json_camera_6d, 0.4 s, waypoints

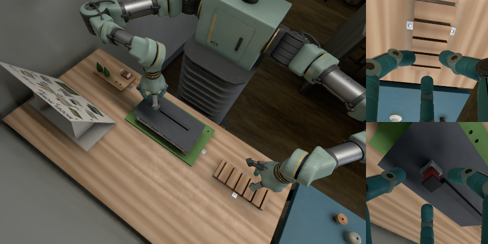R -123 -97 789, -10 49 87, 94 33 -7, 59, tips 0 -38 147, 32 19 146, -32 19 147. L 278 217 691, -12 43 90, -6 -90 43, 35, tips 0 26 146, 22 -13 146, -22 -13 146. Base. Camera 859, 11 -44 -89
{"right": {"position": [-0.123, -0.097, 0.789], "rotation": [0.320, -0.810, 0.492, 0.942, 0.329, -0.072], "gripper": 0.059, "thumb": [0.000, -0.038, 0.147], "index": [0.032, 0.019, 0.146], "middle": [-0.032, 0.019, 0.147]}, "left": {"position": [0.278, 0.217, 0.691], "rotation": [-0.991, 0.001, -0.131, -0.057, -0.903, 0.427], "gripper": 0.035, "thumb": [0.000, 0.026, 0.146], "index": [0.022, -0.013, 0.146], "middle": [-0.022, -0.013, 0.146]}, "base": [0.000, 0.000, 0.000]}

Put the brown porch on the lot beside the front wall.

{"right": {"position": [-0.258, -0.163, 0.831], "rotation": [0.170, -0.797, 0.579, 0.969, 0.241, 0.048], "gripper": 0.070, "thumb": [0.000, -0.043, 0.147], "index": [0.037, 0.021, 0.146], "middle": [-0.037, 0.022, 0.146]}, "left": {"position": [0.277, 0.216, 0.691], "rotation": [-0.992, 0.001, -0.130, -0.057, -0.902, 0.427], "gripper": 0.036, "thumb": [0.000, 0.026, 0.146], "index": [0.022, -0.013, 0.146], "middle": [-0.022, -0.013, 0.146]}, "base": [0.000, 0.000, 0.000]}
